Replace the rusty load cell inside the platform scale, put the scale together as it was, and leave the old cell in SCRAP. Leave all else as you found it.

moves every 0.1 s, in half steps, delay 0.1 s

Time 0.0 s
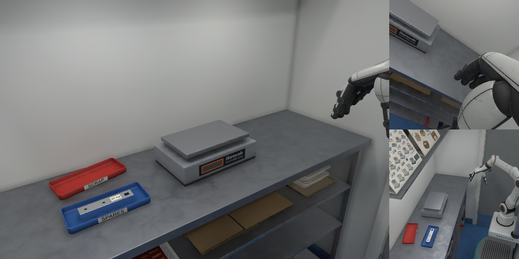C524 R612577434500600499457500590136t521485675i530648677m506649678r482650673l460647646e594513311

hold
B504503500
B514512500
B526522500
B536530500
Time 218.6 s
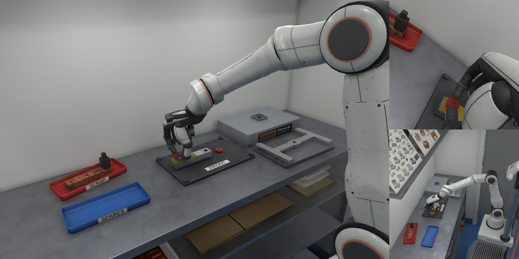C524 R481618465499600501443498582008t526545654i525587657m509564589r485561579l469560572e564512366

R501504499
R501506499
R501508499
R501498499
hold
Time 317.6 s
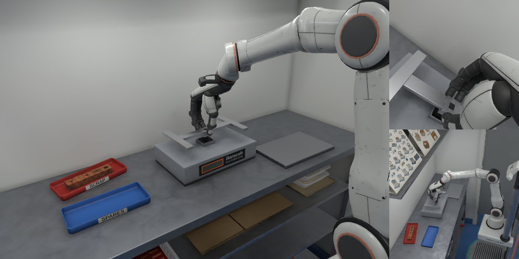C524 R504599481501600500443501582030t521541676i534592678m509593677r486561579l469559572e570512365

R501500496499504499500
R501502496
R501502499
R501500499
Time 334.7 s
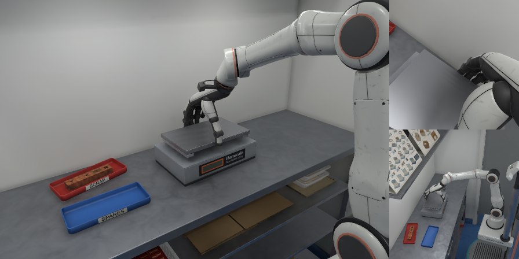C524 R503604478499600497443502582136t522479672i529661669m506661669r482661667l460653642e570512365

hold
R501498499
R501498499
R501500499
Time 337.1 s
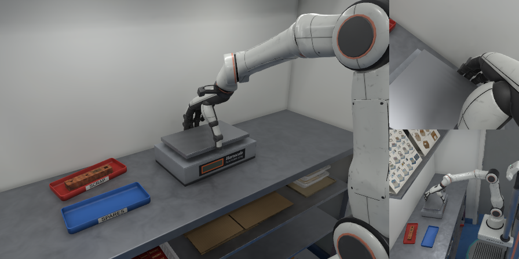C524 R502607479499600497443501582136t522479672i530660669m506661669r482661667l461653642e569512366

Rt499499499i500501499m500501499r500501499l500503498
R501498499t499499499i500501498m500502498r500502498l500503498
Rt500499498i500502497m500503497r500503498l500503498
Rt500495496i500507494m500507494r500508493l500506495
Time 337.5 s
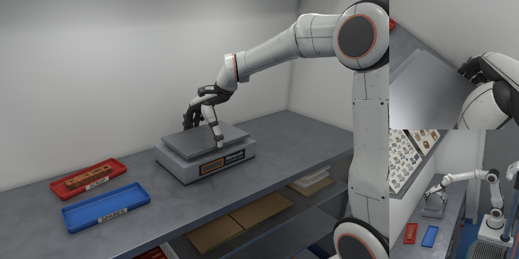C524 R503607478499600497443501582136t522476670i530662668m506663668r482662667l460655640e569512366

Rt506486491i500508494m500507495r500508493l500510491
Rt501489494i500505497m500504498r500505495l500510491
Rt497494497i500500501m500500502l499506495
Rt496496499r500499500l499504496
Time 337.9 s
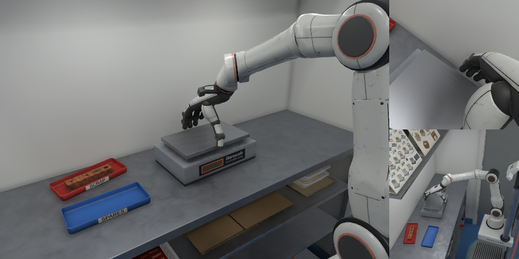C524 R503607478499600497443502582136t526468664i530670661m506670662r482671659l461662634e569512366

Rt498499499l499502498
R501492499
R501478499
R501460499
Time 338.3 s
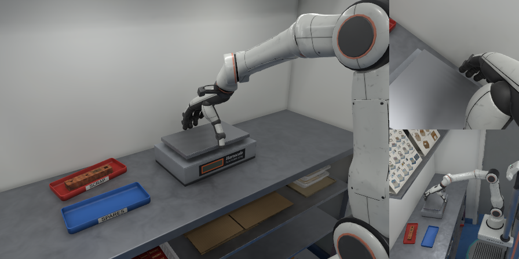C524 R503607478499600497443502582136t522465664i530669663m506669664r482670659l460664633e569512366

R501450499
R504446496
R511442483
R521436467499500501500
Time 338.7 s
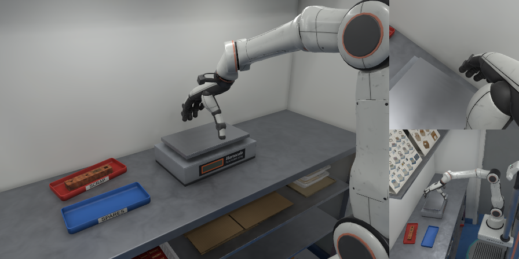C524 R503598478499600497443501582136t521465663i530669663m506669664r482670659l460664633e570511364

R537432446
R548436429
R554440418
R549452422
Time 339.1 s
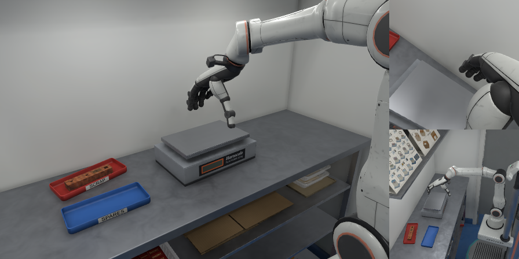C524 R510583468498600498443501582136t519464663i530669663m506669664r482670659l460664633e577509350

R540464438
R530474456
R516488479
hold
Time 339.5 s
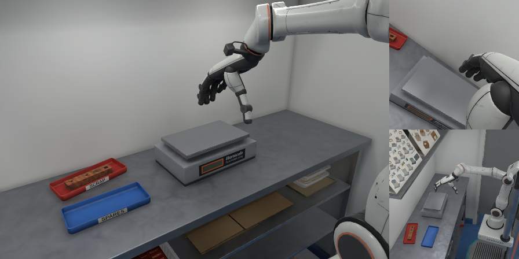C524 R518574454497600498443500582136t519464663i530669663m506669664r482670659l460664633e583510335

hold
hold
hold
hold
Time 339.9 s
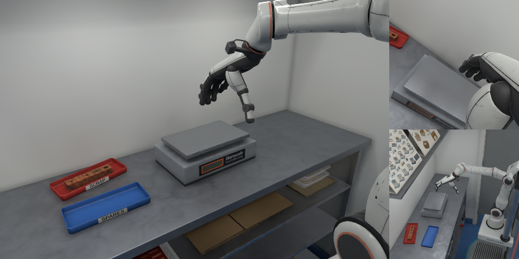C524 R519574453498600497443502582136t519464663i530669663m506669664r482670659l460664633e583510335

hold
hold
hold
hold
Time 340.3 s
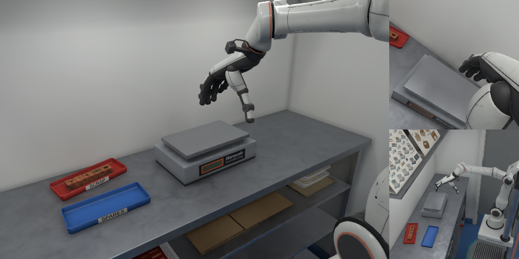C524 R519574453498600497443502582136t519464663i530669663m506669664r482670659l460664633e583510335

hold
hold
hold
hold
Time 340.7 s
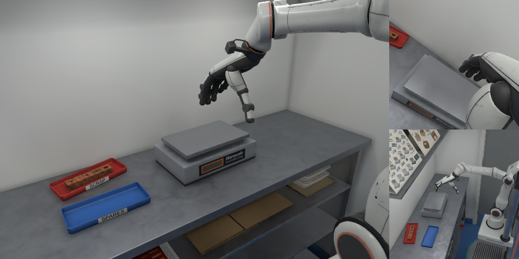C524 R519574453498600497443502582136t519464663i530669663m506669664r482670659l460664633e583510335

done
